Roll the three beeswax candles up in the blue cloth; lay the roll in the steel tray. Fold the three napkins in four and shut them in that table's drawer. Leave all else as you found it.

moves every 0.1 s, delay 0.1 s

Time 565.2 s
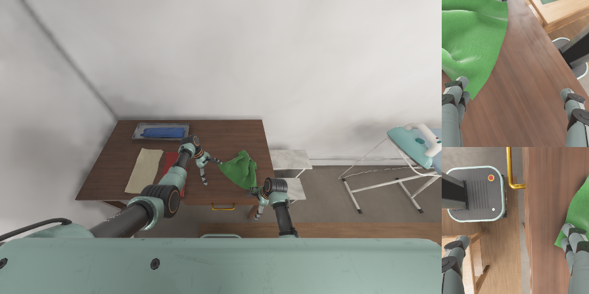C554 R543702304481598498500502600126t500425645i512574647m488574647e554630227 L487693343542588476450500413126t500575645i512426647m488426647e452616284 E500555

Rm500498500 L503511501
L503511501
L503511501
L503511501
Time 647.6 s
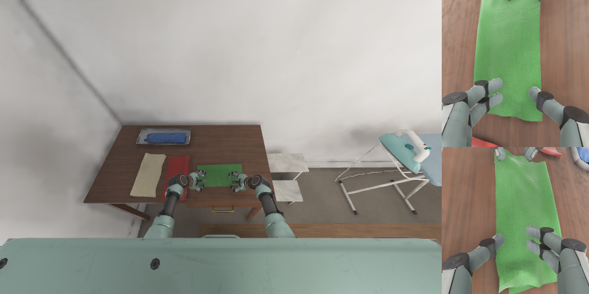C554 R513713338445576535500458591030t500476645i512523646m488523647e549630250 L472712339540583538500542409036t500528646i512474647m488474647e445630246 E500555

R495506503497499501500 L500507501497500500500
R497504501 L500505500498500500500
hold
hold
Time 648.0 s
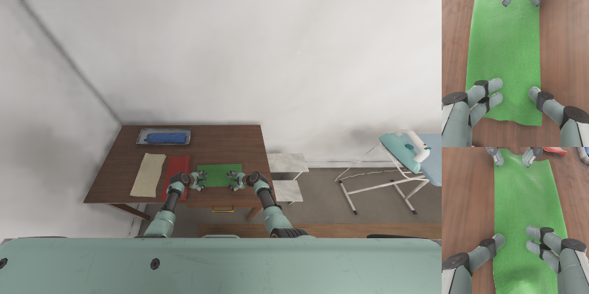C554 R512715339444577531499462592030t500476645i512523646m488523647e549629253 L473715340540585535500538407036t500528646i512474647m488474647e446630249 E500555

hold
R499501499
hold
R498502499 L500502499
R498503499
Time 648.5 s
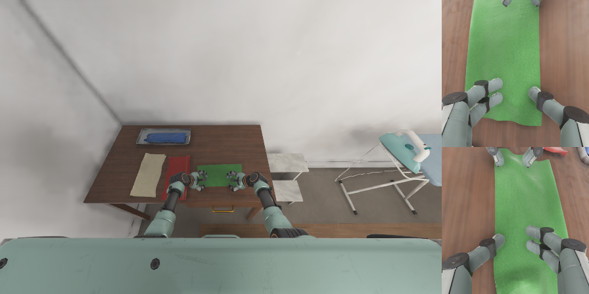C554 R512715339444577531499462592030t500476645i512523646m488523647e549629253 L473715340540585535500538407036t500528646i512474647m488474647e446630249 E500555

L500502499
R498502500 L500503500
R498503499
R498503499
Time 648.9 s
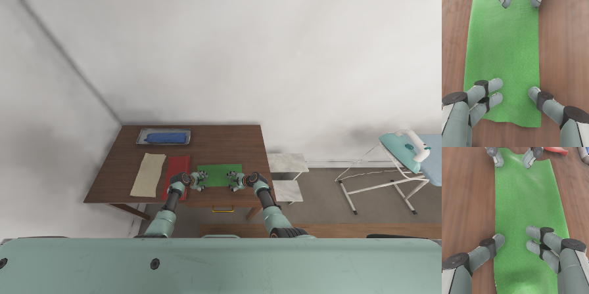C554 R511716339444577531499462592030t500476645i512523646m488523647e549629254 L473715340540585535500538407036t500527646i512474647m488474647e446630249 E500555

L499502499
R498502500
hold
R499502500t500499501 L499502500
Rt500498501
Lt500501500
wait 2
Rt500497501 L499502501t500501500
R499502501 L499502502
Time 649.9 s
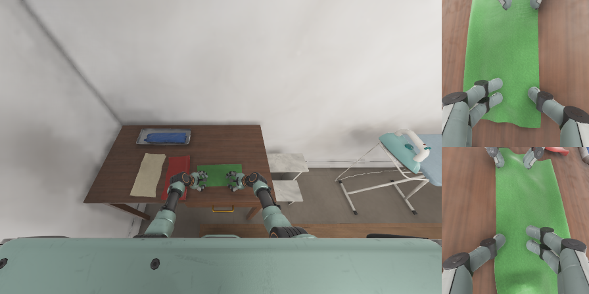C554 R511716339444577531499462592029t500477645i512523646m488523647e549629255 L473715340540585534500538407036t500527645i512474647m488474647e446630250 E500555

R499503502 L499502503
R499503503t500497501 L500503504
R499502503 L500502505
R499503503 L499502505
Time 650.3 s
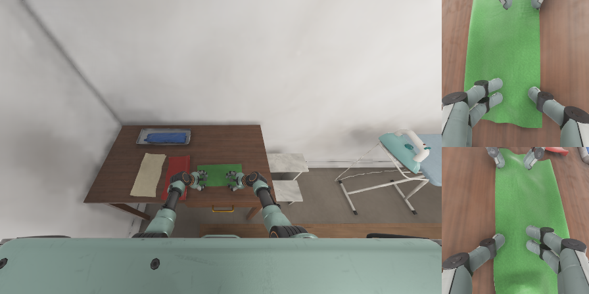C554 R511716340444577531499462592030t500476646i512523646m488523647e549629256 L473715341540585534500537407036t500527645i512474647m488474647e446630252 E500555

R500503503 L499502505
R500503503 L499503505
R500503503 L499503505
R500503503 L499502505
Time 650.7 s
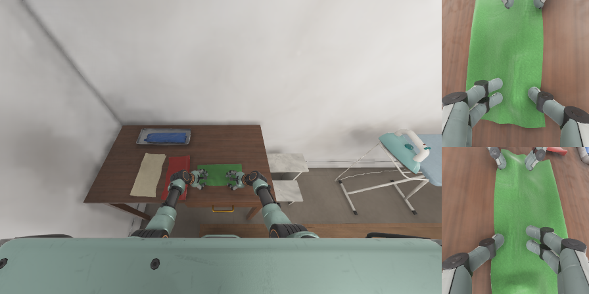C554 R511716341444577531499462593031t500475646i512523646m488523647e549628257 L473715343540585534500537407035t500527645i512474647m488474647e446629254 E500555

R500503503 L499502505t500502501
R500503503 L499503504
R499503503t500499500 L499503504
R499503503 L499502504
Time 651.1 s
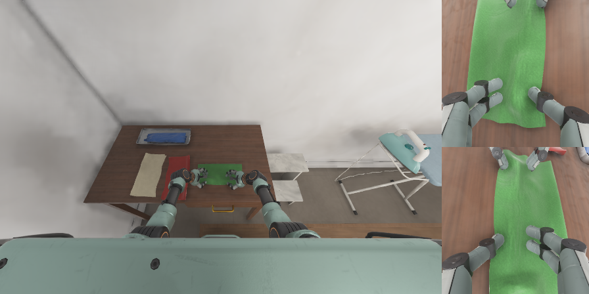C554 R511716342444577531499462593031t500475646i512523646m488523647e549628259 L473715345540585534500537407036t500527645i512474647m488474647e445629256 E500555

R500502503 L499502504
R500502502 L499503503
Rt500500501
hold
